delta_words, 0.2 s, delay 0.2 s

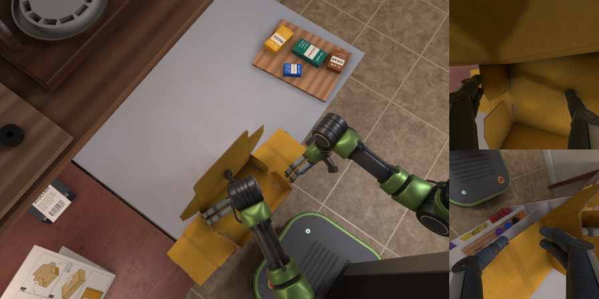R 235 1223 324, -46 78 -42, -67 -62 -42, 51, tips 0 -35 145, 12 33 147, -12 33 147. L 6 1192 211, -44 89 -15, 72 45 54, 126, tips 0 77 144, 12 -74 146, -12 -75 147. Base. Camera 1994, 0 95 31, 100 0 0

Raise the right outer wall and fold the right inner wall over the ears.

R left 6 down 1 away 21 tipaway 0 close 1t500501500i500500500m500500500 L left 2 down 10 away 1 tipnear 2 ccw 4 tipleft 1t500506497i500500501m500505501 B500500500
